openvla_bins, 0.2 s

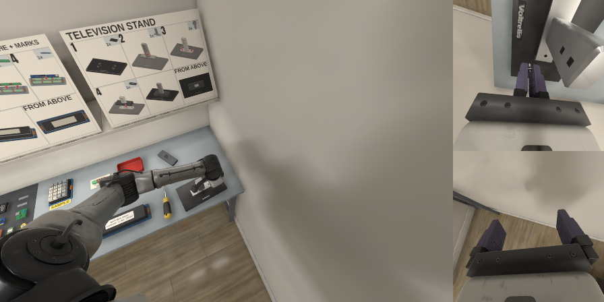R 245 662 511, 48 -15 86, 76 57 -33, 94. L -60 158 861, 0 56 83, -51 -71 48, 8. Base. Head 40 56. Camera 863, 0 -56 -83

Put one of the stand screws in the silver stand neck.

128 128 128 128 128 128 255 124 127 133 128 128 128 0 128 128 128 128 128
